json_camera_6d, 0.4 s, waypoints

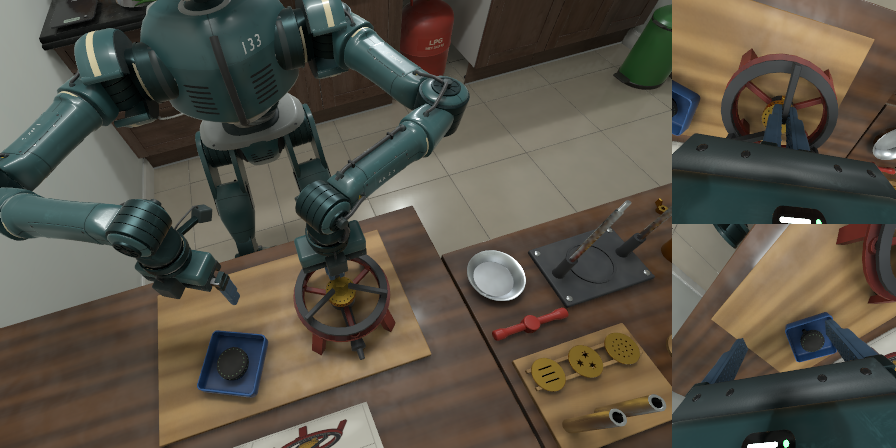R -238 121 641, 9 55 83, 97 13 -19, 110. L -1 90 681, 9 54 84, 95 -29 9, 8. Base. Camera 1491, -9 -55 -83
{"right": {"position": [-0.238, 0.121, 0.641], "rotation": [0.215, -0.823, 0.526, 0.973, 0.133, -0.190], "gripper": 0.110}, "left": {"position": [-0.001, 0.090, 0.681], "rotation": [-0.293, -0.788, 0.542, 0.952, -0.291, 0.091], "gripper": 0.008}, "base": [0.000, 0.000, 0.000]}

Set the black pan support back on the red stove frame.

{"right": {"position": [-0.238, 0.121, 0.641], "rotation": [0.215, -0.823, 0.526, 0.973, 0.133, -0.190], "gripper": 0.110}, "left": {"position": [0.000, 0.093, 0.686], "rotation": [-0.298, -0.785, 0.544, 0.950, -0.297, 0.092], "gripper": 0.000}, "base": [0.000, 0.000, 0.000]}
